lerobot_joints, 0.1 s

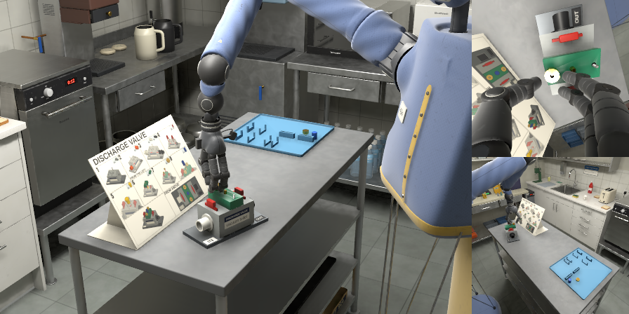R joints -51 135 32 123 -52 6 48, 634 -340 145, 2 0 -100, -33 94 0, 33, tips 0 -27 177, 15 31 179, -15 26 178. Torso joints 820. Base. Camera 777 1455 1025, -11 -91 -40, -99 13 -2
{"j1.pos": -51.5, "j2.pos": 135.1, "j3.pos": 32.2, "j4.pos": 123.3, "j5.pos": -52.2, "j6.pos": 6.3, "j7.pos": 48.1, "grip.pos": 22, "thumb_x.pos": 0.0, "thumb_y.pos": -27.3, "thumb_z.pos": 176.7, "index_x.pos": 15.2, "index_y.pos": 30.8, "index_z.pos": 179.2, "middle_x.pos": -15.2, "middle_y.pos": 25.5, "middle_z.pos": 177.7, "t1.pos": 820.5, "forward.pos": 0.0, "left.pos": 0.0, "turn_left.pos": 0.0}

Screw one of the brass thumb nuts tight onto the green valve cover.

{"j1.pos": -50.8, "j2.pos": 135.4, "j3.pos": 30.6, "j4.pos": 124.0, "j5.pos": -51.6, "j6.pos": 6.7, "j7.pos": 27.3, "grip.pos": 19, "thumb_x.pos": 0.0, "thumb_y.pos": -27.8, "thumb_z.pos": 176.6, "index_x.pos": 15.2, "index_y.pos": 23.1, "index_z.pos": 177.9, "middle_x.pos": -15.2, "middle_y.pos": 25.5, "middle_z.pos": 177.6, "t1.pos": 820.4, "forward.pos": -0.2, "left.pos": 0.1, "turn_left.pos": -0.1}
